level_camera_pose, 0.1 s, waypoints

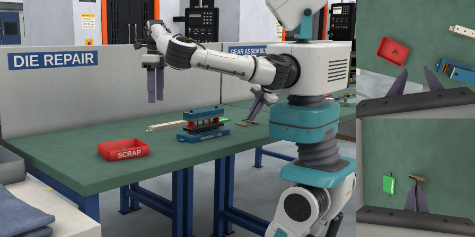R 357 410 1950, -33 87 37, 57 50 -65, 5. L -83 250 1530, 0 100 0, 41 0 91, 55. Base. Camera 448, 0 21 98, 100 -1 0
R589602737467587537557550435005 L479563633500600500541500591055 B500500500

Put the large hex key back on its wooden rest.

R589605737467587537557550434000 L479563633500600500542500591055
